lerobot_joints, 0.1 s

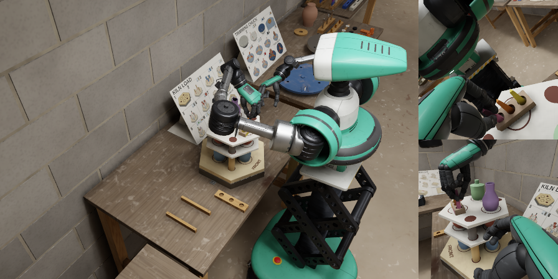R joints 72 83 -82 123 142 -42 -30, 352 -129 232, -37 58 -72, 69 70 21, 48, tips 15 15 125, 24 79 125, 6 78 125, -10 40 66, -22 39 60. L joints 106 26 -96 93 138 -106 -114, 346 54 286, -9 0 -100, 99 -8 -9, 0, tips 14 -38 124, 24 -51 125, 6 -49 125, -10 -41 63, -22 -40 57. Torso joints 274. Base. Camera -228 1168 1322, 42 -60 -68, -82 -57 -1
{"right_j1.pos": 71.8, "right_j2.pos": 82.9, "right_j3.pos": -82.0, "right_j4.pos": 122.5, "right_j5.pos": 141.6, "right_j6.pos": -42.2, "right_j7.pos": -29.5, "right_grip.pos": 50, "right_thumb_x.pos": 15.1, "right_thumb_y.pos": 15.1, "right_thumb_z.pos": 124.7, "right_index_x.pos": 24.1, "right_index_y.pos": 78.6, "right_index_z.pos": 125.3, "right_middle_x.pos": 6.3, "right_middle_y.pos": 78.2, "right_middle_z.pos": 125.2, "right_ring_x.pos": -9.8, "right_ring_y.pos": 39.8, "right_ring_z.pos": 65.9, "right_little_x.pos": -21.7, "right_little_y.pos": 39.4, "right_little_z.pos": 59.8, "left_j1.pos": 105.8, "left_j2.pos": 25.6, "left_j3.pos": -96.5, "left_j4.pos": 93.0, "left_j5.pos": 137.5, "left_j6.pos": -106.2, "left_j7.pos": -113.5, "left_grip.pos": 0, "left_thumb_x.pos": 14.5, "left_thumb_y.pos": -37.9, "left_thumb_z.pos": 124.0, "left_index_x.pos": 23.9, "left_index_y.pos": -50.9, "left_index_z.pos": 125.1, "left_middle_x.pos": 5.8, "left_middle_y.pos": -49.5, "left_middle_z.pos": 125.1, "left_ring_x.pos": -9.5, "left_ring_y.pos": -40.8, "left_ring_z.pos": 63.1, "left_little_x.pos": -21.6, "left_little_y.pos": -39.6, "left_little_z.pos": 57.3, "t1.pos": 273.7, "forward.pos": 0.0, "left.pos": 0.0, "turn_left.pos": 0.0}

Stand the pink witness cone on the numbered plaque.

{"right_j1.pos": 71.8, "right_j2.pos": 82.9, "right_j3.pos": -82.0, "right_j4.pos": 122.5, "right_j5.pos": 141.5, "right_j6.pos": -42.2, "right_j7.pos": -29.5, "right_grip.pos": 50, "right_thumb_x.pos": 15.2, "right_thumb_y.pos": 14.8, "right_thumb_z.pos": 124.3, "right_index_x.pos": 24.1, "right_index_y.pos": 78.9, "right_index_z.pos": 125.1, "right_middle_x.pos": 6.3, "right_middle_y.pos": 78.1, "right_middle_z.pos": 125.2, "right_ring_x.pos": -9.8, "right_ring_y.pos": 39.8, "right_ring_z.pos": 65.8, "right_little_x.pos": -21.5, "right_little_y.pos": 39.4, "right_little_z.pos": 59.9, "left_j1.pos": 104.9, "left_j2.pos": 25.6, "left_j3.pos": -96.7, "left_j4.pos": 93.1, "left_j5.pos": 136.6, "left_j6.pos": -105.6, "left_j7.pos": -113.8, "left_grip.pos": 0, "left_thumb_x.pos": 14.6, "left_thumb_y.pos": -39.4, "left_thumb_z.pos": 124.0, "left_index_x.pos": 23.8, "left_index_y.pos": -50.7, "left_index_z.pos": 125.5, "left_middle_x.pos": 6.3, "left_middle_y.pos": -49.3, "left_middle_z.pos": 125.1, "left_ring_x.pos": -9.5, "left_ring_y.pos": -40.9, "left_ring_z.pos": 63.4, "left_little_x.pos": -21.4, "left_little_y.pos": -39.6, "left_little_z.pos": 57.8, "t1.pos": 273.7, "forward.pos": 0.1, "left.pos": -0.1, "turn_left.pos": 0.0}
